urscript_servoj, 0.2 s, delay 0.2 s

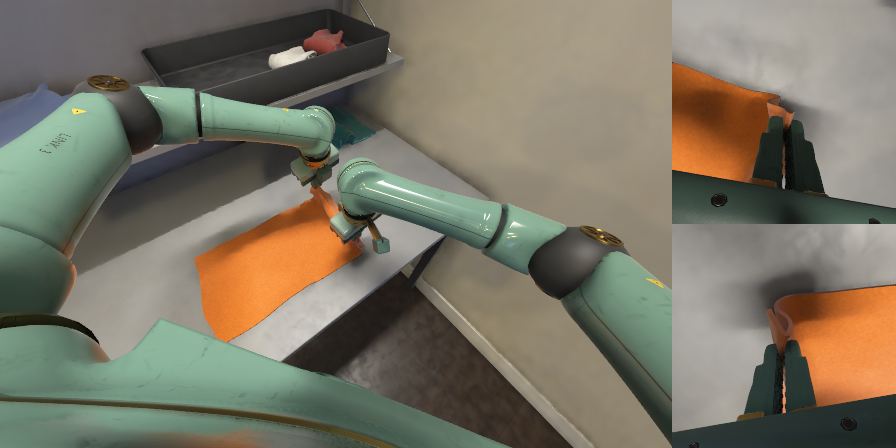R joints 73 1 -87 84 88 -104 59, 454 73 77, 19 4 -98, -82 56 -13, 5. L joints 92 32 -107 84 93 -81 -41, 580 216 87, 25 13 -96, 82 -56 14, 5. Torso joints 338. Base. Head 17 54. Camera 136 22 564, 56 17 -81, 30 -96 0
servoj([1.2765, 0.0199, -1.5201, 1.4696, 1.5376, -1.8115, 1.0288]) # right
rq_move(244) # right
servoj([1.6012, 0.5658, -1.8605, 1.4670, 1.6226, -1.4160, -0.7192]) # left
rq_move(244) # left
set_torso([0.338])
set_base([0.000, 0.000, 0.0000])
set_head([0.3003, 0.9482])

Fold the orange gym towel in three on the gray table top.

servoj([1.3094, -0.0684, -1.5976, 1.5009, 1.5359, -1.9127, 1.2125]) # right
rq_move(255) # right
servoj([1.6223, 0.7508, -1.8784, 1.6999, 1.4978, -1.3068, -0.6807]) # left
rq_move(255) # left
set_base([0.000, 0.000, 0.0004])
